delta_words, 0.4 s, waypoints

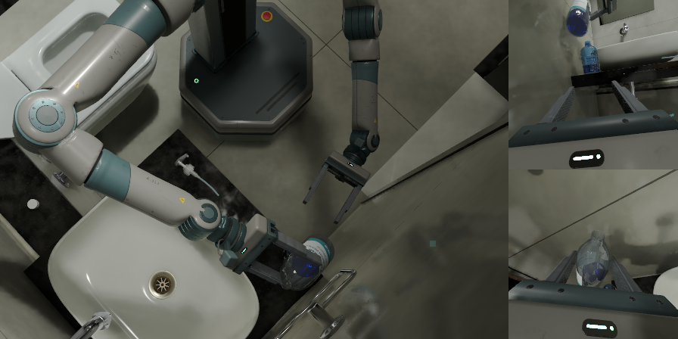R 116 1126 -15, 83 40 -40, -56 59 -58, 77. L 204 1428 151, -54 -20 -82, -84 0 55, 90. Camera 2257, 1 98 18, 100 -1 0

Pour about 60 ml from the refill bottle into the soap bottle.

R right 31 down 29 away 46 tipaway 12 cw 4 tipright 13 close 10 L right 0
